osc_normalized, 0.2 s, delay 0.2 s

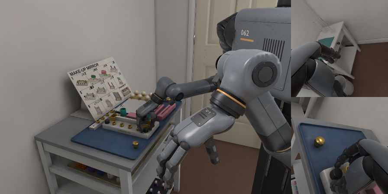R 405 -315 827, 2 -1 -100, 100 -5 2, 14, tips 17 25 123, 25 68 125, 6 43 73, -13 41 65. L 453 203 1042, 0 0 -100, -100 0 0, 96, tips 17 13 122, 29 -106 123, 6 -107 125, -18 -107 121. Camera 627 522 1346, -24 -89 -38, -96 28 -4

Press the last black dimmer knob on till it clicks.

[0.003, -0.004, 0.046, 0.000, 0.000, 0.000, 0.75, -0.001, 0.013, 0.006, 0.002, -0.017, 0.000, 0.000, 0.000, 0.000, 0.000, 0.000, 0.000, 0.000, 0.000, 0.000, 0.000, 0.000, 0.000, -1.00, 0.000, 0.000, 0.000, 0.000, 0.000, 0.000, 0.000, 0.000, 0.000, 0.000, 0.000, 0.000]
